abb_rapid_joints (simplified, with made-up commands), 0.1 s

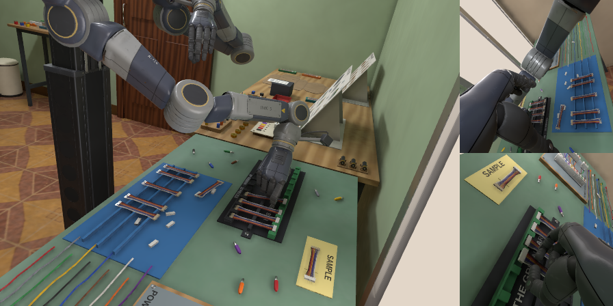R joints -9 63 -66 37 28 -108 132, 565 -88 20, 0 -1 -100, -2 -100 1, 2, tips 18 35 106, 18 59 108, 6 45 62, -10 43 56, -22 42 51. L joints 46 75 -42 144 96 -84 27, 249 41 319, 10 -24 -97, -37 89 -26, 96, tips 15 12 123, 21 -106 124, 4 -106 125, -13 -107 122, -28 -104 102. Torso joints 581. Base. Camera 633 -815 490, -24 87 -44, 94 33 12
T_ROB_R: MoveAbsJ [-8.9,63.1,-66.2,37.2,28.0,-108.1,131.6], v10, fine, tool0;
T_ROB_R: g_MoveTo 1.8;
T_ROB_R: Set_thumb [18.3,35.1,106.4];
T_ROB_R: Set_index [18.2,59.2,107.7];
T_ROB_R: Set_middle [6.4,44.7,62.5];
T_ROB_R: Set_ring [-9.9,43.3,55.8];
T_ROB_R: Set_little [-21.9,41.5,50.8];
T_ROB_L: MoveAbsJ [46.4,75.3,-42.2,144.0,95.9,-83.6,27.3], v10, fine, tool0;
T_ROB_L: g_MoveTo 96.0;
T_ROB_L: Set_thumb [15.1,12.0,123.1];
T_ROB_L: Set_index [21.1,-105.7,124.2];
T_ROB_L: Set_middle [4.0,-106.2,125.3];
T_ROB_L: Set_ring [-12.5,-106.9,121.5];
T_ROB_L: Set_little [-28.1,-104.4,102.2];
Set_torso [581.0];
Set_base [0.0,0.0,0.0];

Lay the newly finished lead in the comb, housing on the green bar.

T_ROB_R: MoveAbsJ [-9.1,62.9,-66.2,36.8,27.9,-107.6,131.5], v40, fine, tool0;
T_ROB_R: g_MoveTo 0.0;
T_ROB_R: Set_thumb [19.5,45.0,100.8];
T_ROB_R: Set_index [19.9,49.7,102.2];
T_ROB_R: Set_middle [6.4,44.7,62.9];
T_ROB_R: Set_ring [-10.0,43.5,55.8];
T_ROB_R: Set_little [-21.2,40.7,51.4];
Set_base [0.0,0.2,0.0];
